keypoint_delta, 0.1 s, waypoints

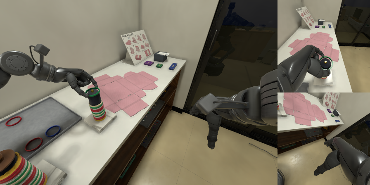R 193 289 215, 0 100 0, 0 0 100, 96, tips 15 -12 123, 21 106 124, 4 106 125, -13 107 122, -28 104 102. L -202 274 384, 61 78 -15, -24 0 -97, 36, tips 15 -13 125, 15 -83 126, 6 -43 69, -10 -41 61, -21 -40 55. Base. Camera 1267, 0 60 80, 100 0 0

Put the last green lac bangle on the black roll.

R500500500499500500499500500 L500531500502502515496501487t501497500i500503500m500500500r500500500l500500500 B500500500
